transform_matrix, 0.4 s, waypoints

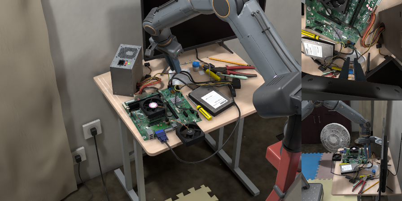R 780 30 85, 7 -33 -94, 97 26 -2, 16. Camera -564 814 1312, 67 -33 -67, -48 -88 -4
matrix: -0.249 0.966 0.069 0.780 0.910 0.258 -0.325 0.030 -0.332 -0.019 -0.943 0.085; gripper: 0.016

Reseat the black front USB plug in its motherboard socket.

matrix: -0.496 0.863 0.094 0.780 0.842 0.504 -0.190 0.028 -0.212 -0.015 -0.977 0.084
